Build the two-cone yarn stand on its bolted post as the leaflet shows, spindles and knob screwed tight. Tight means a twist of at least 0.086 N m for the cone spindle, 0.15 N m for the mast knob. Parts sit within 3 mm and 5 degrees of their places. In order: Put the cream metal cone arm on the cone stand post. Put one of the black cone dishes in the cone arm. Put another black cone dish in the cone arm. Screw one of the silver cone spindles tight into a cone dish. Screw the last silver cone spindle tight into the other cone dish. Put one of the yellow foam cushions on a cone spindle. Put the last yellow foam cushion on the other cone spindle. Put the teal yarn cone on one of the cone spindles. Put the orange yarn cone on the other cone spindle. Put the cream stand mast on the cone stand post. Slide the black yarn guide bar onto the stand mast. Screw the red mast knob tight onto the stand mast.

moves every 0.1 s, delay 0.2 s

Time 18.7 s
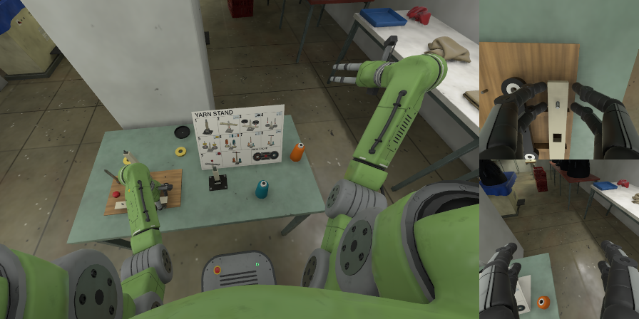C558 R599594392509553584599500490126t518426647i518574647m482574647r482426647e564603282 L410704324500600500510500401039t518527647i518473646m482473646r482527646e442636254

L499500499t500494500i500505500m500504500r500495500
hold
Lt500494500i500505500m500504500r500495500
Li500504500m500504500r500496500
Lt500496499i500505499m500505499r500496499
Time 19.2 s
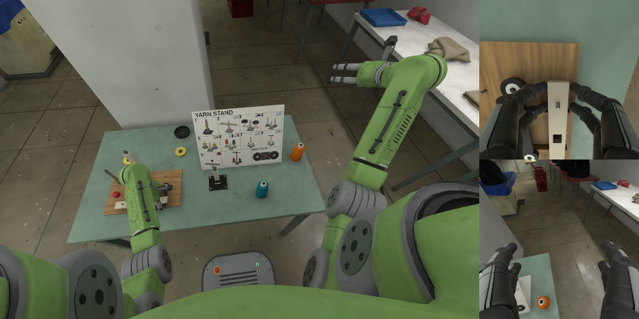C558 R599594392509553584599500490126t518426647i518574647m482574647r482426647e564603282 L410704324500600500510500401031t518523647i518476647m482475646r482524646e442636254

Lt500489496i500515495m500514496r500487496
Lt500484493i500522491m500521492r500480492
Lt500486495i500519493m500518494r500483494
Lt500488496i500517495m500516495r500485495
Lr500486495
L500495499t500489496i500516495m500515495
L500487499
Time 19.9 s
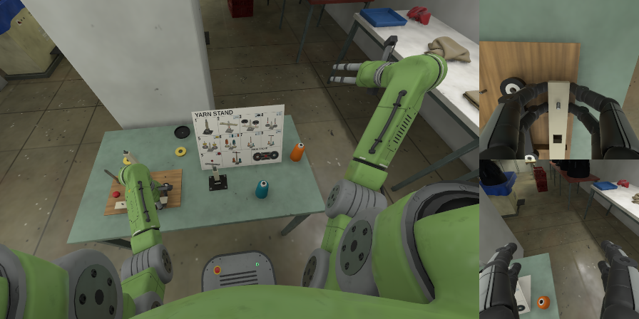C558 R599594392509553584599500490126t518426647i518574647m482574647r482426647e564603282 L410704324500600500510500401027t518520646i518478646m482478646r482521646e442636254

L504478500m500514495r500487495
L510470502i500515495
L520464504e504494499
L531460506
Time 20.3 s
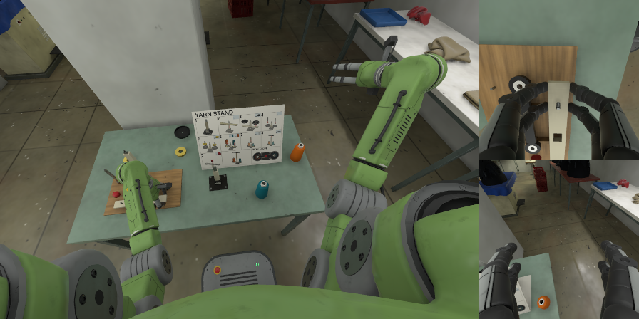C558 R599594392509553584599500490126t518426647i518574647m482574647r482426647e564603282 L411698324500600500510500401027t518520646i518478646m482478646r482521646e442635253

L540460508
L545462510
L548464510
L550467510
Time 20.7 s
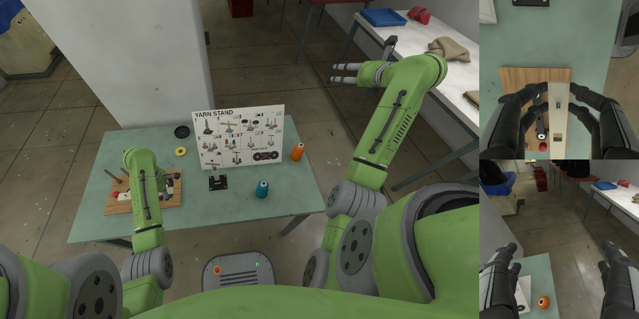C558 R599594392509553584599500490126t518426647i518574647m482574647r482426647e564603282 L426681327499600501510501401027t518520646i518478646m482478646r482521646e444631252

L552471511500500499500
L554474511
L555476511
L555479511e513486518
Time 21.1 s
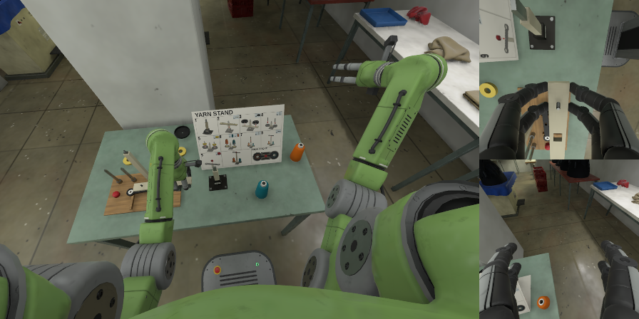C558 R599594392509553584599500490126t518426647i518574647m482574647r482426647e564603282 L447668332499600501510501401027t518520646i518478646m482478646r482521646e447623255

L556483512e515489521
L558487512e518490524
L555492511
L550498510
